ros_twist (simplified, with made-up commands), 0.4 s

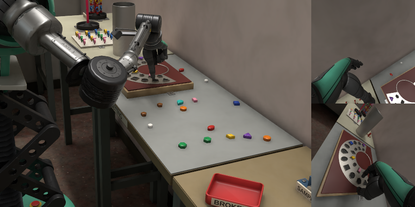R 482 -92 68, 14 -5 -99, 42 91 2, 19, tips 15 24 125, 15 70 126, 7 44 71, -10 41 64, -22 39 58. L 587 119 370, 0 0 -100, -100 0 0, 96, tips 15 12 123, 21 -106 124, 4 -106 125, -13 -107 122, -28 -104 102. Base. Camera -35 -1288 563, 37 83 -42, 92 -39 3

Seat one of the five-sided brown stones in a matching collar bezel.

right_twist: {linear: {x: -0.047, y: -0.206, z: -0.021}, angular: {x: 0.09, y: 0.21, z: 0.31}}
right_gripper: {position: 0.018}
right_thumb: {thumb_x: 0.000, thumb_y: 0.000, thumb_z: 0.000}
right_index: {index_x: 0.001, index_y: -0.002, index_z: -0.002}
right_middle: {middle_x: 0.000, middle_y: 0.000, middle_z: 0.003}
right_ring: {ring_x: 0.000, ring_y: -0.001, ring_z: 0.002}
right_little: {little_x: 0.000, little_y: 0.000, little_z: 0.000}
left_twist: {linear: {x: 0.000, y: 0.000, z: 0.000}, angular: {x: 0.00, y: 0.00, z: 0.00}}
left_gripper: {position: 0.096}
left_thumb: {thumb_x: 0.000, thumb_y: 0.000, thumb_z: 0.000}
left_index: {index_x: 0.000, index_y: 0.000, index_z: 0.000}
left_middle: {middle_x: 0.000, middle_y: 0.000, middle_z: 0.000}
left_ring: {ring_x: 0.000, ring_y: 0.000, ring_z: 0.000}
left_little: {little_x: 0.000, little_y: 0.000, little_z: 0.000}
cmd_vel: {linear: {x: 0.000, y: 0.000}, angular: {z: 0.000}}
